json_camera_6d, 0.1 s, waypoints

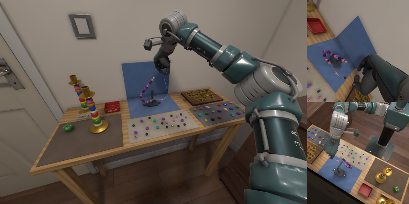R 53 -141 557, 28 76 59, -52 -40 76, 6, tips 18 31 107, 18 60 108, 7 44 67, -10 42 60, -21 40 54. Base. Head -18 33. Camera 401, 0 -83 -55
{"arm": {"position": [0.053, -0.141, 0.557], "rotation": [-0.810, 0.514, -0.281, -0.517, -0.402, 0.756], "gripper": 0.006, "thumb": [0.018, 0.031, 0.107], "index": [0.018, 0.060, 0.108], "middle": [0.007, 0.044, 0.067], "ring": [-0.010, 0.042, 0.060], "little": [-0.021, 0.040, 0.054]}, "base": [0.000, 0.000, 0.000], "head": [-0.308, 0.583]}

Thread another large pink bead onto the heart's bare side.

{"arm": {"position": [0.053, -0.148, 0.541], "rotation": [-0.810, 0.514, -0.282, -0.518, -0.401, 0.756], "gripper": 0.011, "thumb": [0.018, 0.029, 0.107], "index": [0.017, 0.065, 0.108], "middle": [0.007, 0.044, 0.072], "ring": [-0.010, 0.042, 0.061], "little": [-0.021, 0.039, 0.057]}, "base": [-0.001, 0.000, 0.001], "head": [-0.309, 0.583]}
